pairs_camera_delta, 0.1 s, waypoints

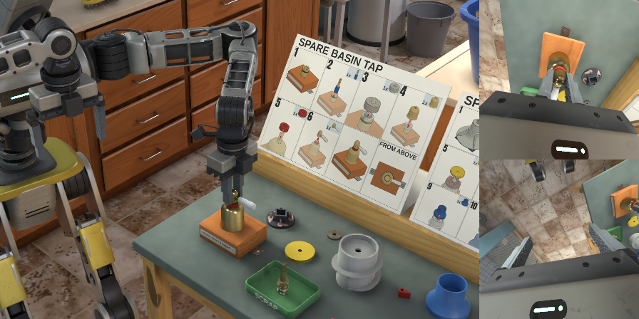R -313 -32 1348, 0 84 55, 82 -32 48, 110. L -15 77 1583, 0 84 55, 68 -40 62, 23. Base. Camera 1052, 0 -84 -55

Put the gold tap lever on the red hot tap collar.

R: position x=+0 y=+0 z=+0 | L: position x=+0 y=+0 z=+0 rotation rx=+0.2 ry=+0.1 rz=+0.0 grip=+40 | base forward=+0 left=+0 turn_left=+0.0
